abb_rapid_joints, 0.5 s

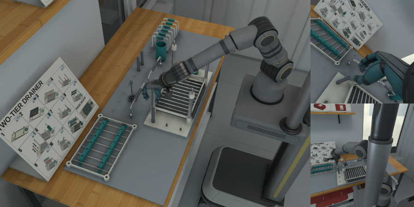R joints -54 27 -18 94 -33 35 68, 505 282 167, 4 1 -100, 100 -9 4, 27, tips 13 20 104, 20 59 105, 6 60 105. Torso joints 576. Base. Camera 158 1127 1141, 25 -63 -74, -93 -36 0
MoveAbsJ [-53.5,27.0,-17.5,94.1,-32.7,34.6,68.3], vmax, fine, tool0;
g_MoveTo 27.2;
Set_thumb [12.9,19.7,104.2];
Set_index [19.9,59.4,105.2];
Set_middle [5.6,59.7,105.4];
Set_torso [576.0];
Set_base [0.0,0.0,0.0];

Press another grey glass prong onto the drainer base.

MoveAbsJ [-35.4,41.1,-8.5,62.6,-18.7,46.0,42.8], vmax, fine, tool0;
g_MoveTo 27.1;
Set_thumb [13.0,19.1,104.2];
Set_index [19.9,59.3,105.2];
Set_middle [5.6,58.9,105.4];
Set_base [0.0,-0.2,0.0];
